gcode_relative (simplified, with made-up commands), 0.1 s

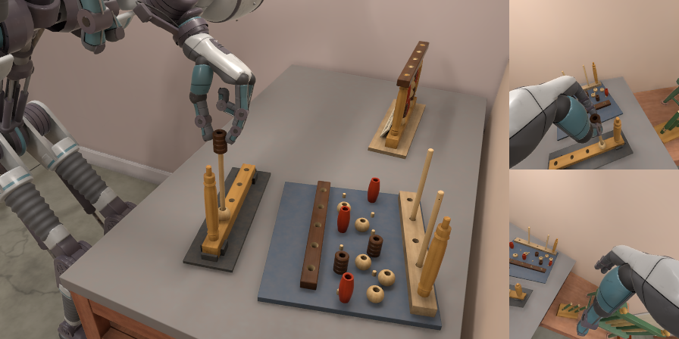R 644 -392 512, 0 0 -100, 100 0 0, 119, tips 21 -14 152, 30 130 154, 6 130 155. L 644 -103 239, 9 -36 -93, -97 -22 -1, 10, tips 23 -37 153, 24 -78 155, 9 -56 79. Base. Camera 1012 -674 627, -38 73 -57, 89 46 0

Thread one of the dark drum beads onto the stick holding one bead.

T2 G91 G1 X-0.8 Y0.3 Z-10.5 A0.0 B0.0 C0.0 S0.0
